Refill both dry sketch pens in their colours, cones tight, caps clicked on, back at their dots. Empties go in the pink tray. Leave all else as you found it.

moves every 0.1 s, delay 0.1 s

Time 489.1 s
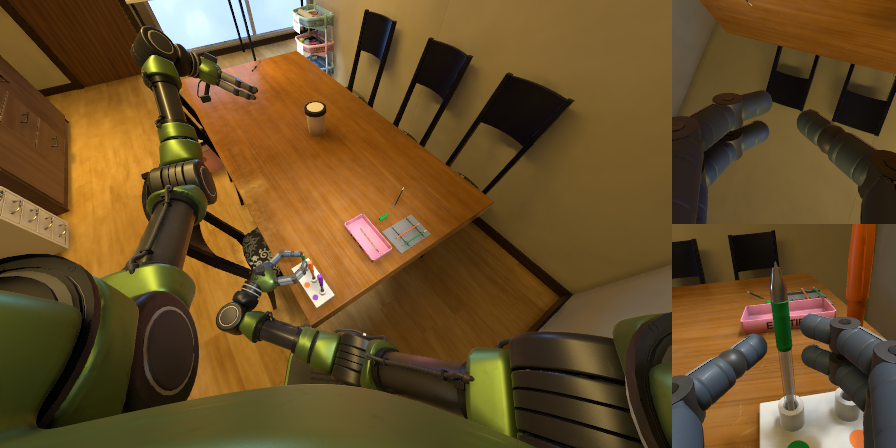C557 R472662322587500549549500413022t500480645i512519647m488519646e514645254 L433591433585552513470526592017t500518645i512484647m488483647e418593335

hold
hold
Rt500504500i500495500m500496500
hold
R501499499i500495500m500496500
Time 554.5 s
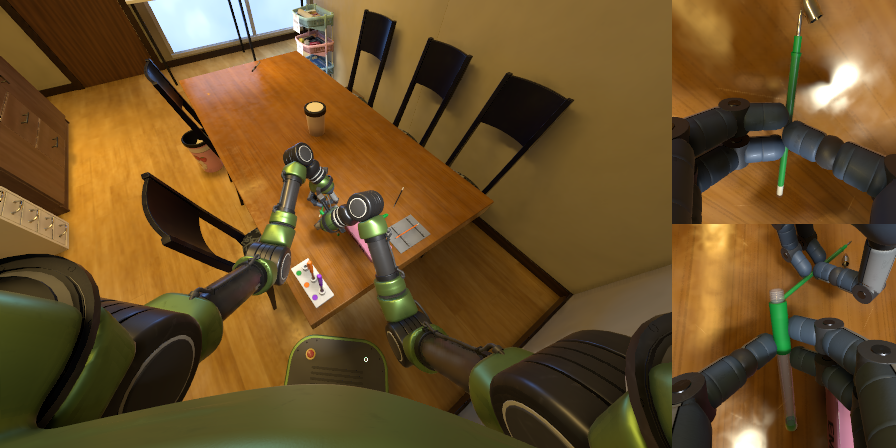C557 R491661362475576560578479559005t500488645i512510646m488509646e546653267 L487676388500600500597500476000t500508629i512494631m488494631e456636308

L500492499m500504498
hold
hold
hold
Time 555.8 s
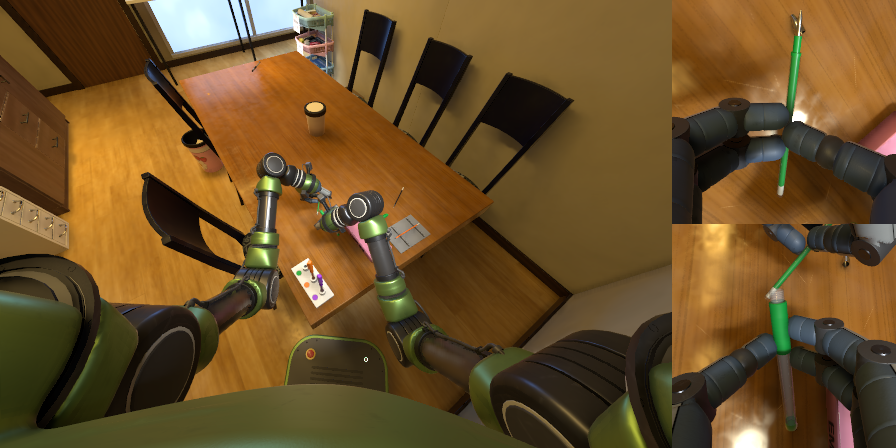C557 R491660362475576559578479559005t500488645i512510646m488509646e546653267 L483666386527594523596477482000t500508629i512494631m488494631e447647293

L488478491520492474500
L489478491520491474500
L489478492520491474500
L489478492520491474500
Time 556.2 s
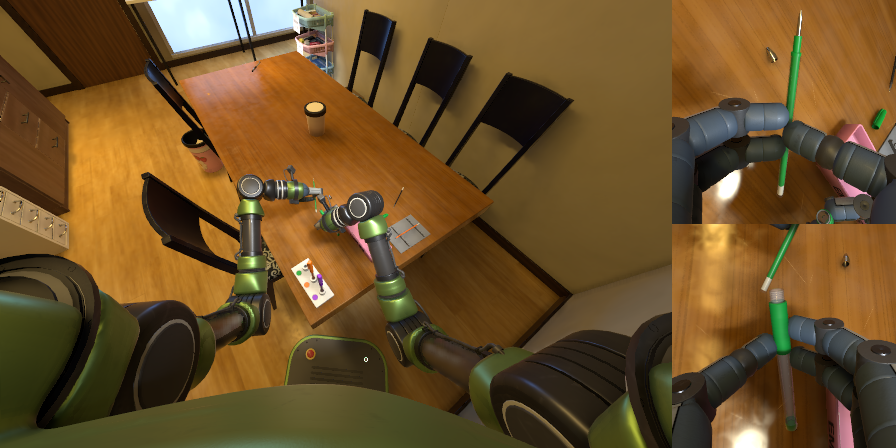C557 R491661362475576559578479559005t500488645i512510646m488509646e546653267 L480657384551571549585451482000t500508629i512494631m488494631e444653278

L489479492520492474500
L490480492520492474500
L491481492519492475500
L493484493516493478500
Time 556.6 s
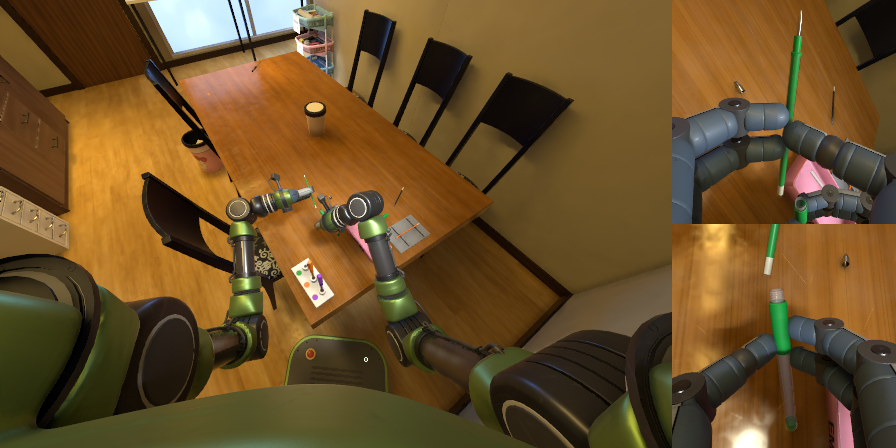C557 R491661362475576560578479559005t500488645i512510646m488509646e546653267 L476649382563540567569432476000t500508629i512494631m488494631e444656265

L495489493513494483500
L499495493509496488500
L503501492505497493500
L505503493
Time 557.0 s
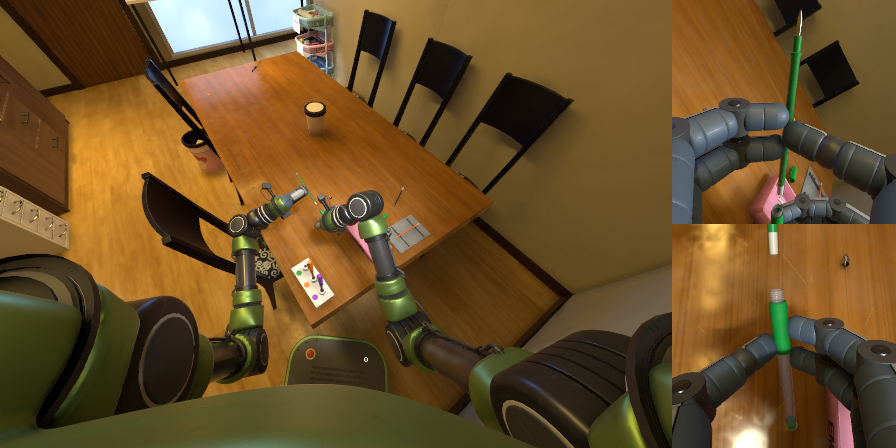C557 R491661362475576560578479559005t500488645i512510646m488509646e546653268 L474644380563515576556423469000t500508629i512494631m488494631e445657258

L505503494
L503502496501500500500
Rt500516493i500487495 L502500498
L501500499
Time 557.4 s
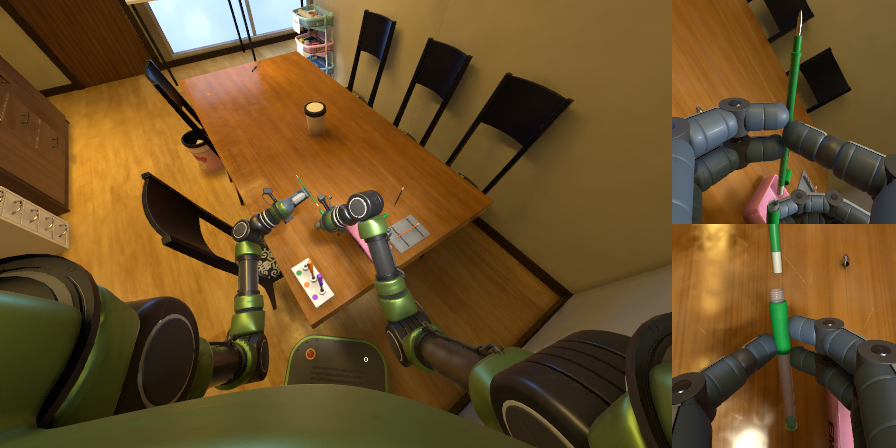C557 R491661362475576560578479559005t500488645i512510646m488509646e546653268 L475645378563511577554422468000t500508629i512494631m488494631e445657256

hold
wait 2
L500500499
L499502499499500499500
L499503499
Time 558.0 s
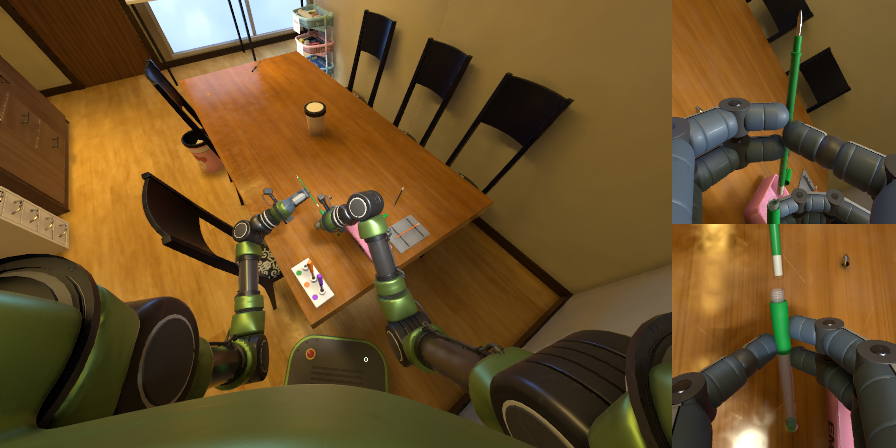C557 R491661362475576560578479559005t500488645i512510647m488510646e546653267 L476645378563511577554422468000t500508629i512494631m488494631e445657256

L500503499499500499500
L500503499499500499500t500498500i500503498m500504497
L501502498
hold
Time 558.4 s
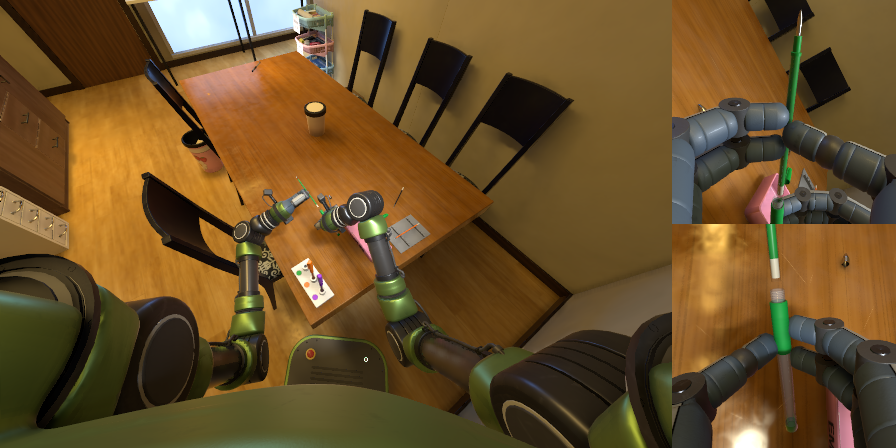C557 R491661362475576560578479559005t500488645i512510647m488510646e546653267 L475647378563511577553421469000t500508629i512494631m488494631e445657256

hold
hold
Lt500497498i500501500m500501500
Lt500497498
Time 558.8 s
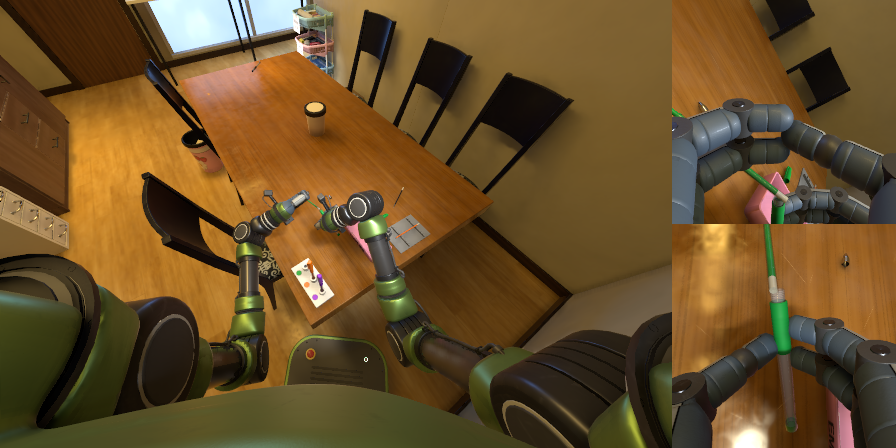C557 R491661362475576560578479559005t500488645i512510647m488510646e546653268 L475647378563511577552421469000t500507629i512496629m488497629e446657255

hold
Lm500501500
hold
hold
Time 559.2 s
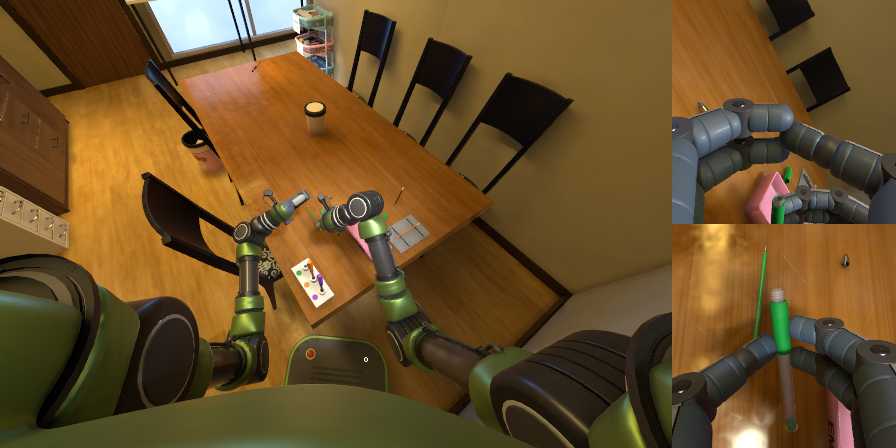C557 R491661362475576560578479559005t500488645i512510647m488510646e546653267 L475647378563512577552421469000t500506629i512496629m488497629e446657255

Lt500499499i500500501m500500501
hold
hold
R502499497 L501503499496499503500i500501500m500501500
R504499494 L501507499490498506500
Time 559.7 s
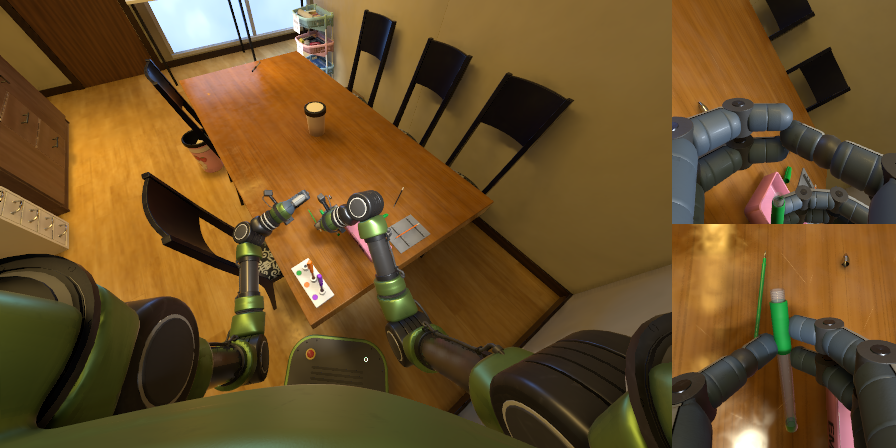C557 R491661362475576560578479559005t500488645i512510647m488510646e546653267 L475647378563512577552421469000t500506629i512496630m488496630e446657255

R507499492 L503514498481497512500t500500499i500499500m500499500
R508499491 L504520497473496517500t500502500i500496500m500496500
R508500491 L504526497467494521500t500506501i500493501m500492501
R507500492 L503529498463493523500t500504501i500495501m500494501
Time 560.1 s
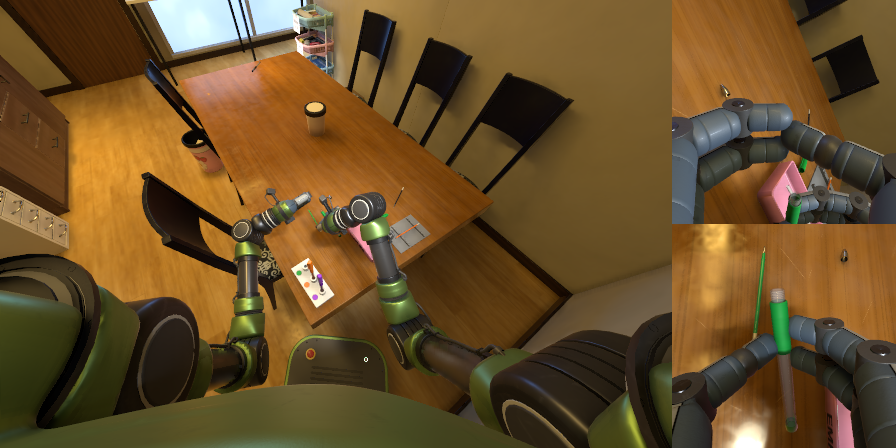C557 R493660361475576560578479559005t500488645i512510647m488510646e547653266 L476652378559532574562423484000t500507629i512495630m488496630e446657254

L503531499461493524500t500506501i500494501m500494501
L503531500460492525500i500496500m500496500
L503532500460492526500t500504500i500496500m500496500
L504532500460492526500t500503500i500496500m500497500
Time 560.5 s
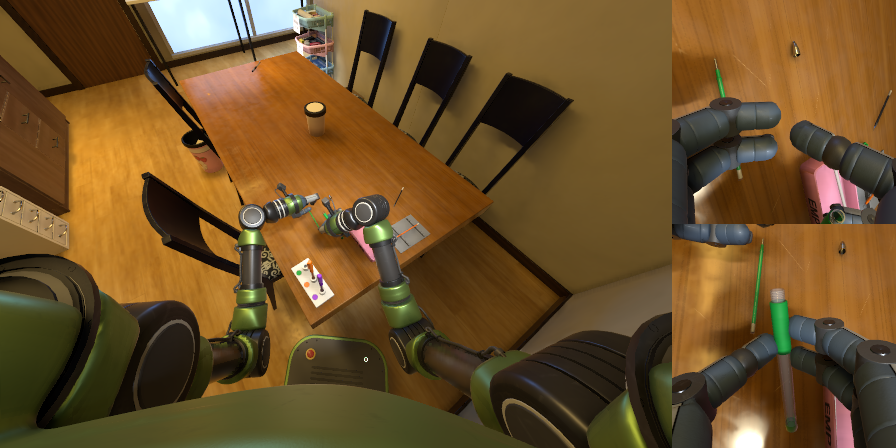C557 R494660359475576560578479559005t500488645i512510647m488510646e548654264 L477663377540574555580443519008t500513630i512489631m488488631e446656261

L503531499462492524500m500497500
R500499498 L504528499465493522500t500502500i500497500
L503522499472495518500m500498500
L502515500480496513500
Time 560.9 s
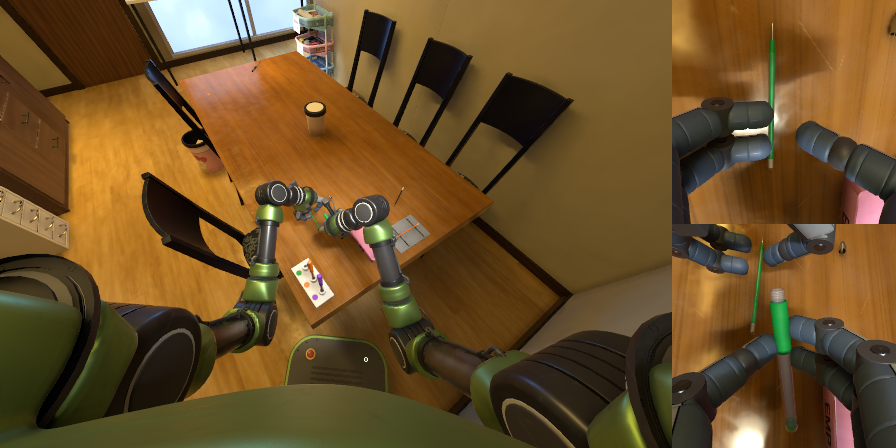C557 R494661359475576560578479559005t500488645i512510647m488510646e548654264 L478675376512598518588481544014t500516630i512485631m488485631e449653278

L501508499489498508500
hold
hold
hold
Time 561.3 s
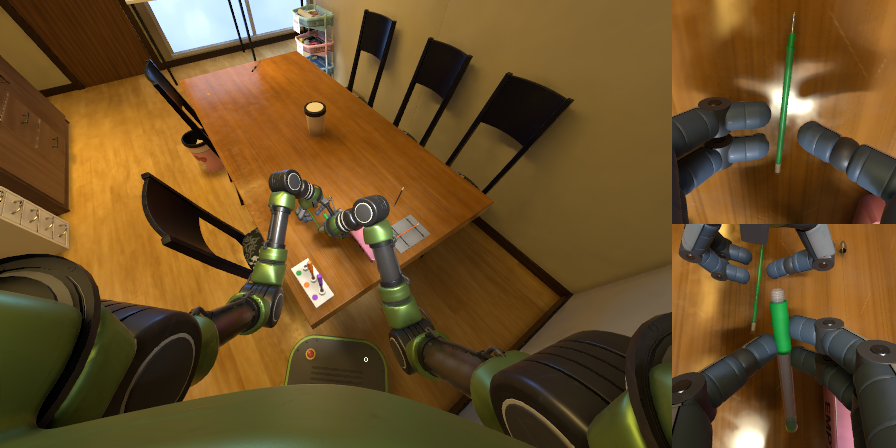C557 R494660358475577560578479559005t500488645i512510647m488510646e548654263 L478679376500600500588500548016t500517630i512484631m488484631e451650286

hold
L501502500
L500505499500500499500
L500510499
L500513499
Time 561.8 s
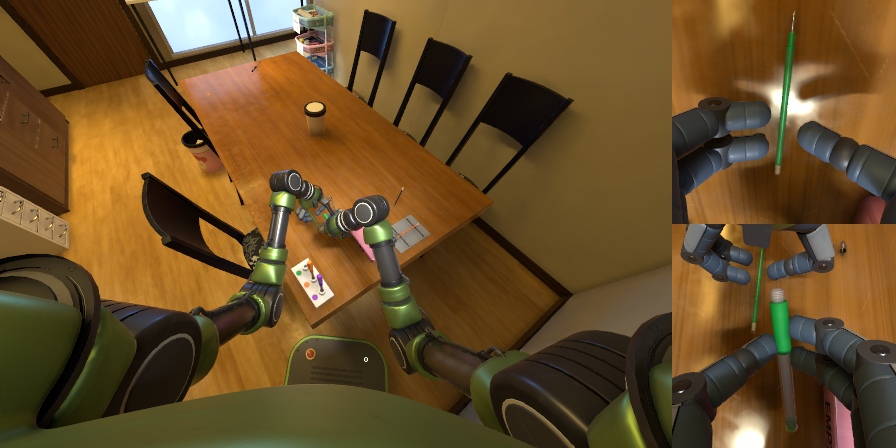C557 R494660358475576560578479559005t500488645i512510647m488510646e548654264 L478680376500600500588500548016t500517630i512484631m488484631e451650286

L500514499
L500513499
L500510499
L500506499
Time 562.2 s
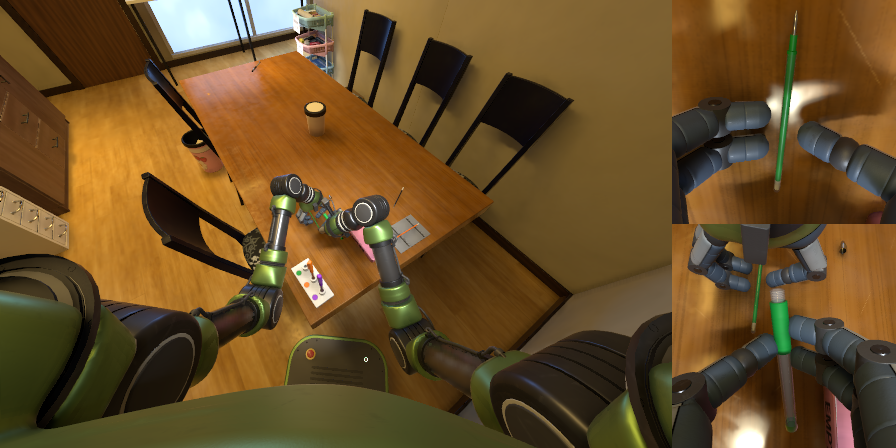C557 R494660358475576560578479559005t500488645i512510647m488510646e548654264 L478684376500600500588500548016t500517630i512484631m488484631e451650285

Rt500515493i500486494 L500503499
hold
hold
Lt500496501i500506500m500505500
hold
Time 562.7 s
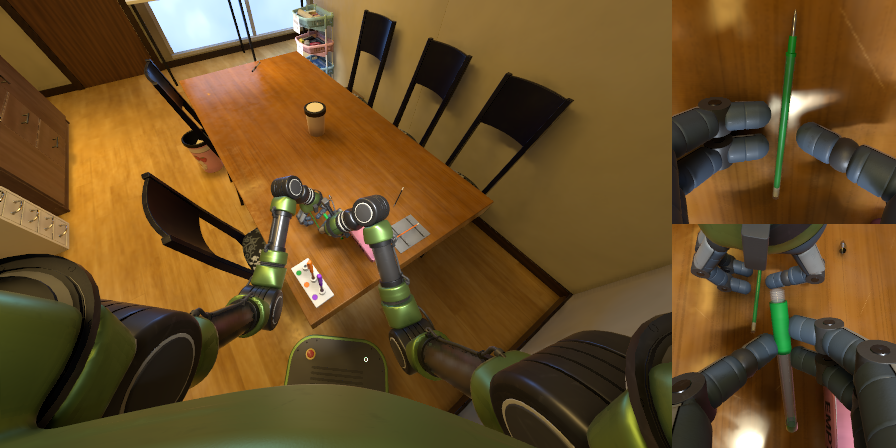C557 R494660359475576560578479559005t500488645i512510647m488510646e548654264 L478685376501600500588499548015t500516629i512484631m488484631e451651285

Lm500505500
Lt500496501i500506500m500506500
Lt500496501i500506500m500505500
Lt500496501m500506500
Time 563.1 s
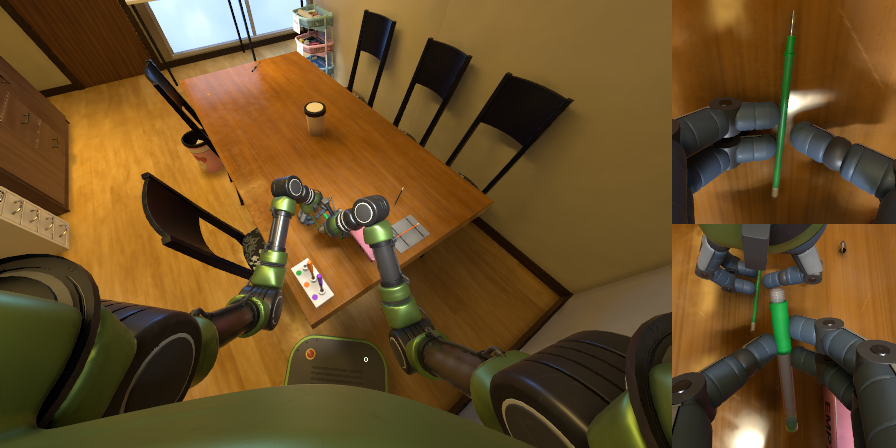C557 R494660359475576560578479559005t500488645i512510647m488510646e548654264 L478685376501600500588499548005t500512629i512490631m488489631e451651284

Lt500496501i500504500
Lt500500499i500501499m500501499
Lt500498499i500502498m500502498
Lt500498498i500503497
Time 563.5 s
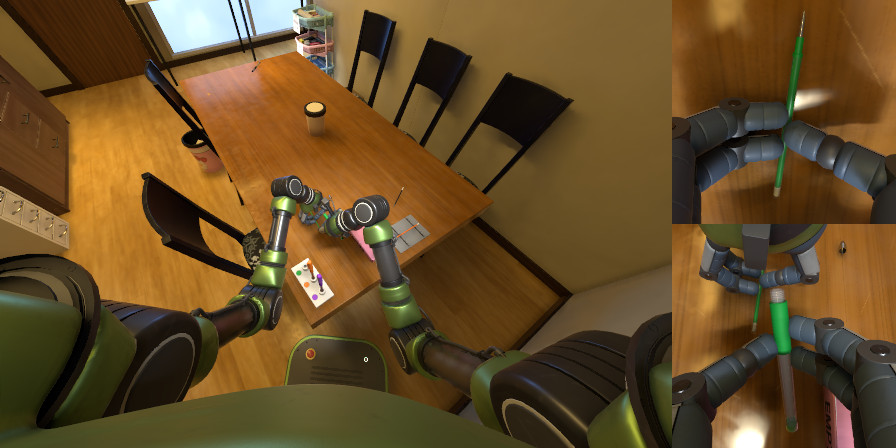C557 R494660359475576560578479559005t500488645i512510647m488510646e548654264 L478685376501600500588499548000t500509629i512494632m488493632e451651285

hold
Li500502499m500502499
hold
hold
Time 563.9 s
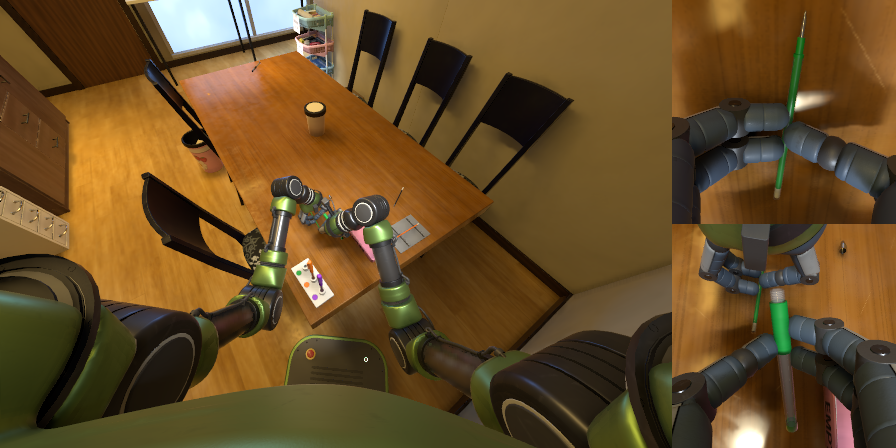C557 R494660359475576560578479559005t500488645i512510647m488510646e548654264 L478686376501600500588499548000t500509628i512494630m488493630e451651284

L500500499t500498500
L500498499
L500495499
L500492499
L500488499m500501499
L500487499m500501500
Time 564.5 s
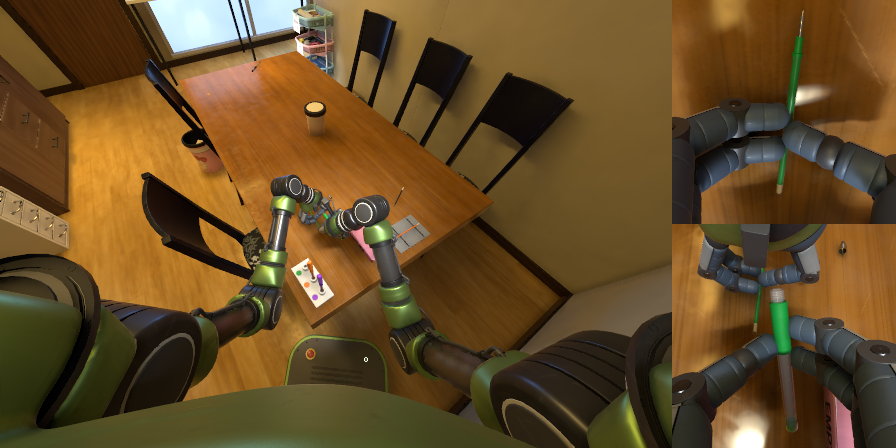C557 R494660358475576560578479559005t500488645i512510647m488510646e548654264 L478684376500600500588500548000t500508629i512494630m488494630e451650285

L500487499m500501500
L500490499
Li500501500
L500497499
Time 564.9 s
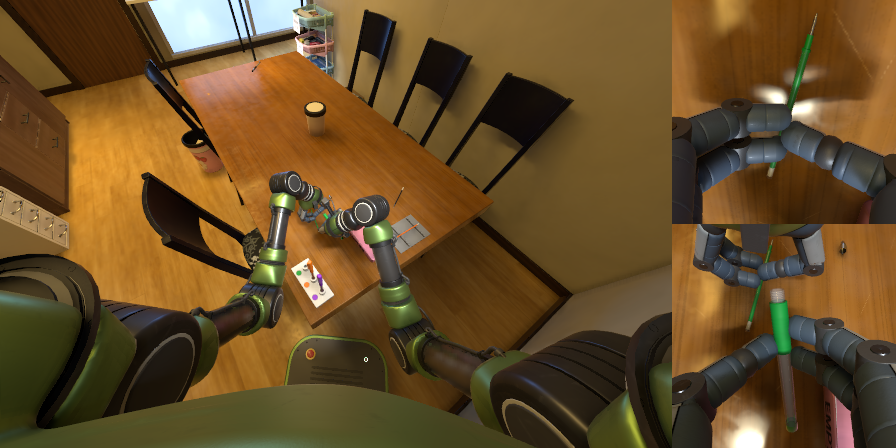C557 R494660358475576560578479559005t500488645i512510647m488510646e548654264 L478680376500600500588500548000t500507628i512495630m488495630e451650285

Li500501500
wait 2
L500500499500501500500t500498499i500502499m500501499
L501500499500502500500
L501501500500505500500t500500499i500499500m500499500
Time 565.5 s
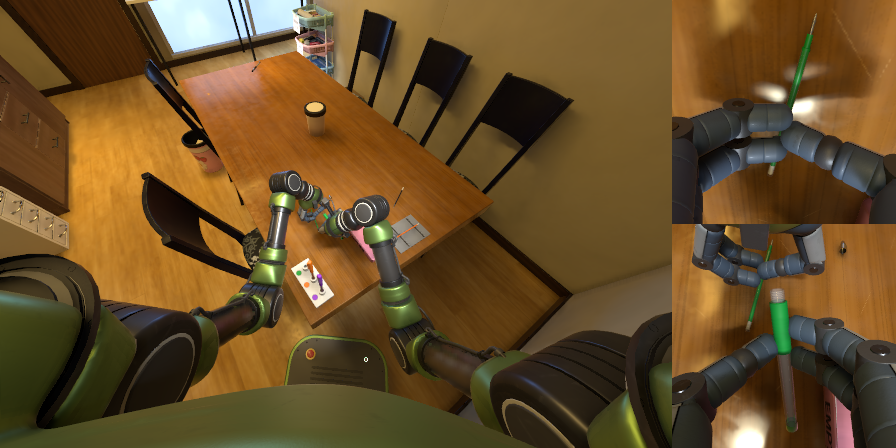C557 R494660358475576560578479559005t500488645i512510647m488510646e548654264 L478680376500600500588500548000t500507628i512496630m488495630e451650286

L501502500500507500500t500503501i500496501m500496501
L501502500500508500500t500509502i500490501m500491501
L501503500500508500500t500505502i500494501m500495501
L501505500500507500500t500508501i500491500m500492500
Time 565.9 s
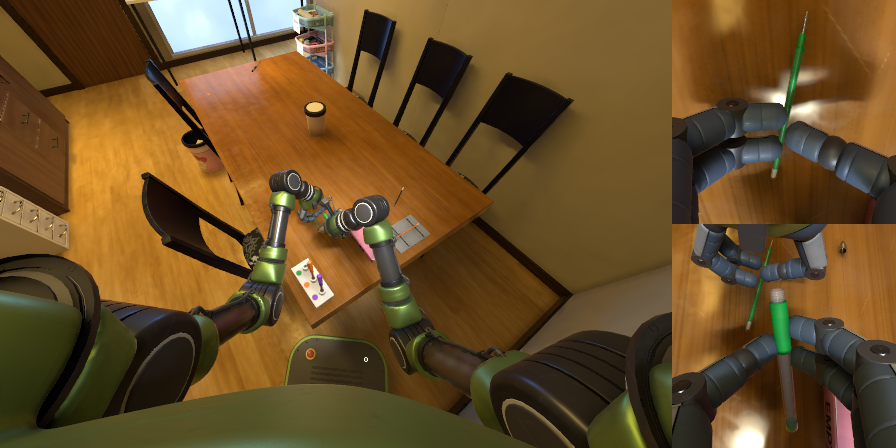C557 R494660358475576560578479559005t500488645i512510647m488510646e548654264 L478681376500600500591500541003t500511629i512491631m488491630e451650287

L500507500501506500500
L500509500
L500509499500502500500
Ri500485493m500489496 L500508499
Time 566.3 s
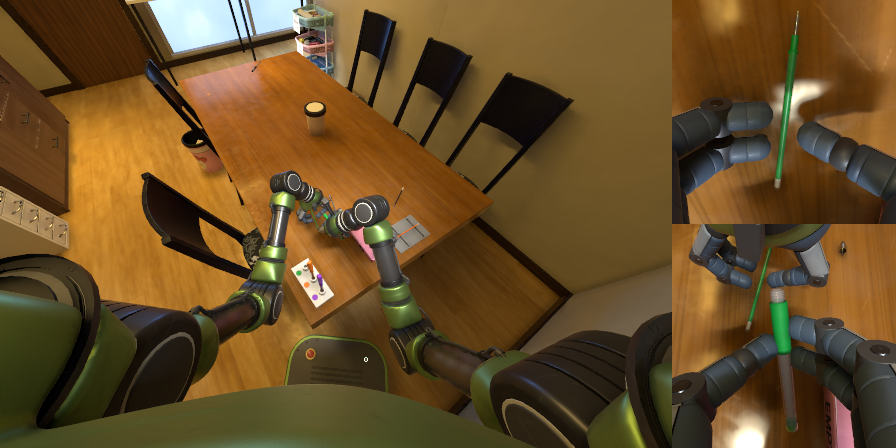C557 R494660358475576560578479559005t500488645i512510647m488510646e548654264 L478684376500600500594500535015t500517630i512485630m488485630e451649287

L500506499
hold
hold
hold
Lt500496500i500505500m500505500
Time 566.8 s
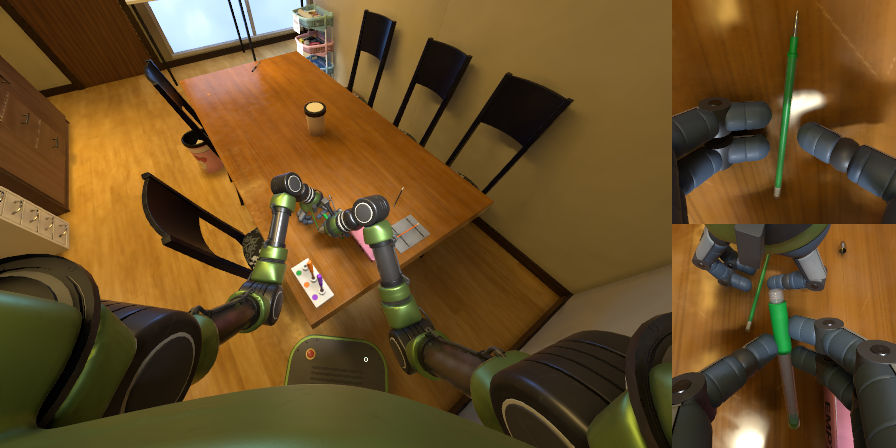C557 R494660358475576560578479559005t500488645i512510647m488510646e548654264 L478685377500600500594500535016t500517629i512484630m488484630e451650287

hold
Lt500496500i500505500
Lt500496501i500505500m500505500
Lt500496501i500505500m500505500
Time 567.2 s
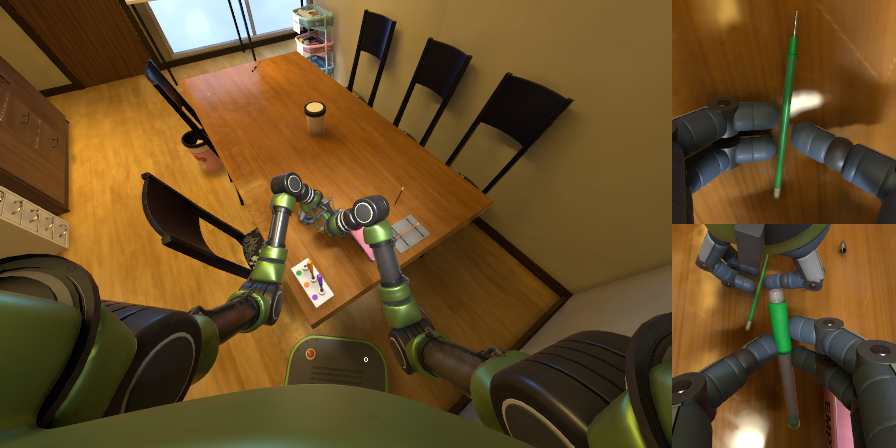C557 R494661359475576560578479559005t500488645i512510647m488510646e548654264 L478685377501600500594500535007t500513629i512489631m488489630e451650287

Lt500496501i500505500m500505500
Lt500496501i500505500m500505500
Lt500496500
Lt500499499i500501499m500501499
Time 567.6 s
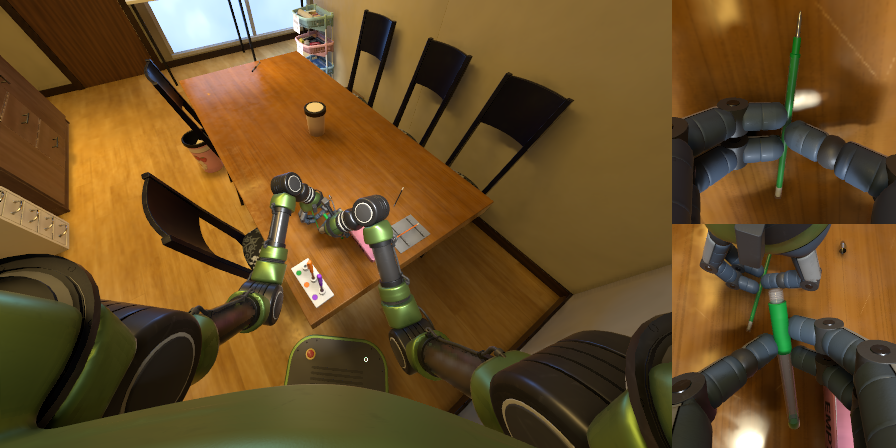C557 R494660359475576560578479559005t500488645i512510647m488510646e548654264 L478685377500600500594500535000t500509629i512493631m488493631e451649287

Lt500498498i500502498m500502498
hold
Lt500497498i500503498m500503498
Lt500497499i500503499m500503499
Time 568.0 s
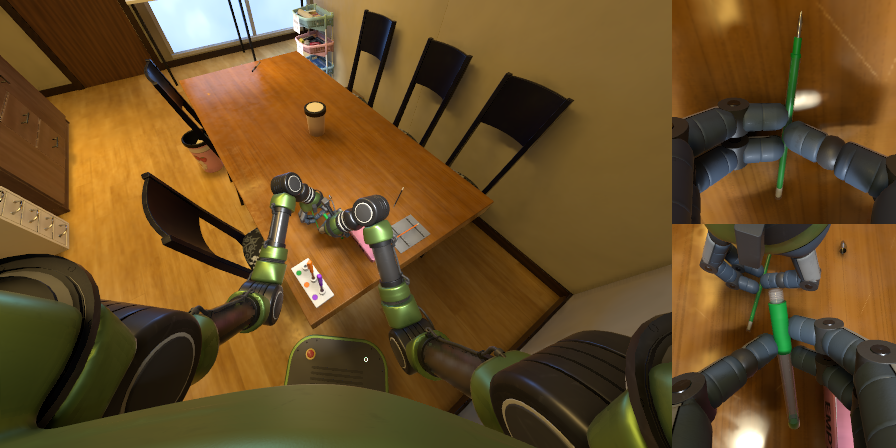C557 R494660359475576560578479559005t500488645i512510647m488510646e548654264 L478685377500600500594500535000t500508629i512494630m488493630e451649287

hold
hold
L500499499
L500498499
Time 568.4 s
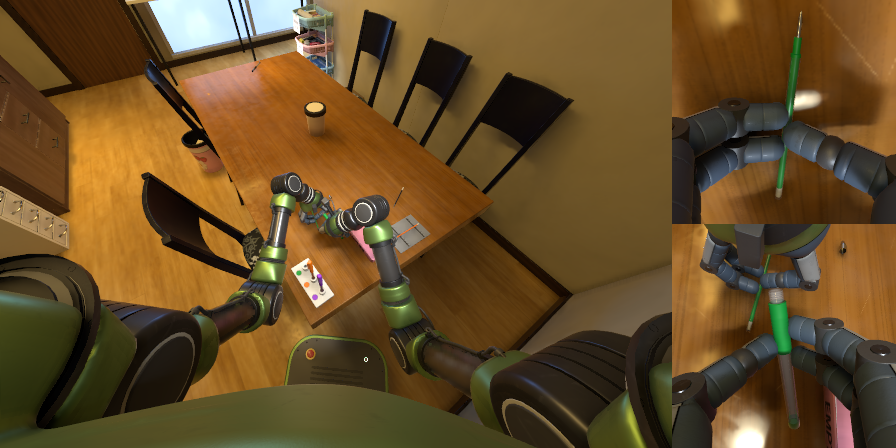C557 R494660359475576560578479559005t500488645i512510647m488510646e548654264 L478685377500600500594500535000t500508629i512494631m488494631e451649287

Rm500488494 L500495499
L500492499
L500490499
L500490499
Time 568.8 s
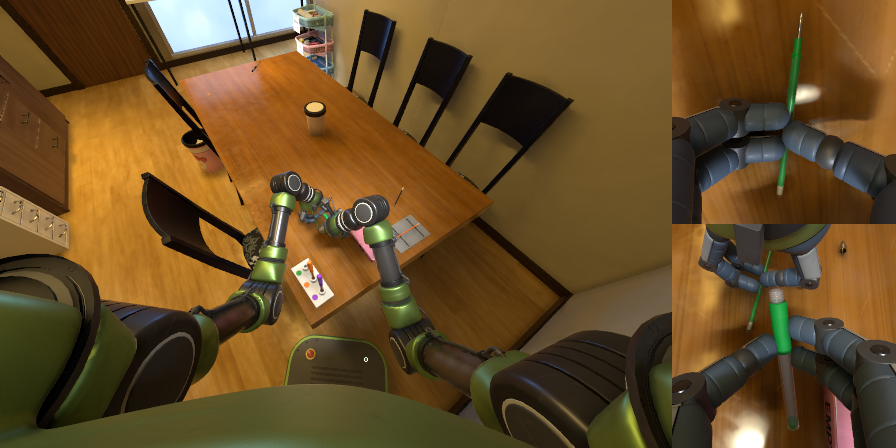C557 R494660358475576560578479559005t500488645i512510647m488510646e548654264 L478684376500600500594500535000t500508629i512494631m488494631e451649287

L500491499
L501493500
hold
hold
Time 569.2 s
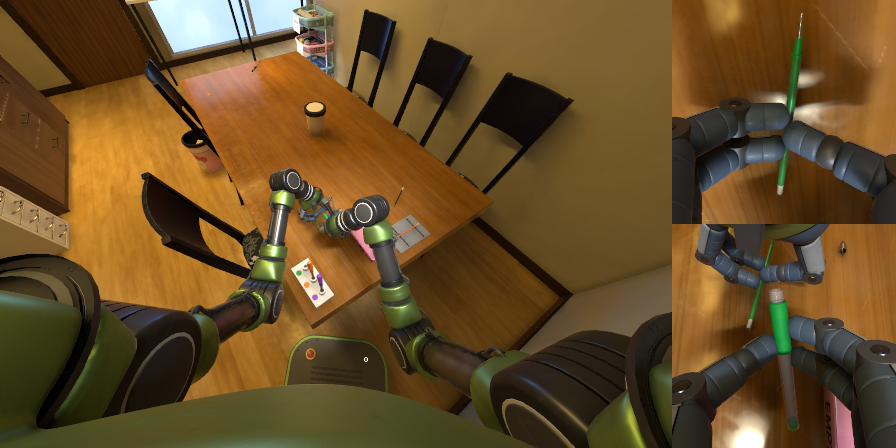C557 R494660358475576560578479559005t500488645i512510647m488510646e548654264 L478681377500600500594500535000t500508629i512494631m488494631e451649288

L500499499
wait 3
L500495498504500498500
L499490498509501494500
L498482497517501488500
